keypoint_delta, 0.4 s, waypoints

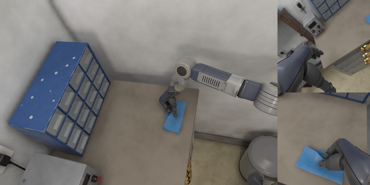R -38 872 432, 17 85 -50, -89 35 30, 0, tips 14 39 126, 16 52 126, 7 45 64, -11 42 57, -22 41 52. L 37 722 34, 0 100 0, 96 0 -26, 96, tips 15 12 123, 21 -106 124, 4 -106 125, -13 -107 122, -28 -104 102. Camera 1787, -18 83 53, 98 21 0

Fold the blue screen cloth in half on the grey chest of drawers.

R500500500505498498495502502t501495498i499510500m500499510r501498508l501497508 L500500500500500500500500500
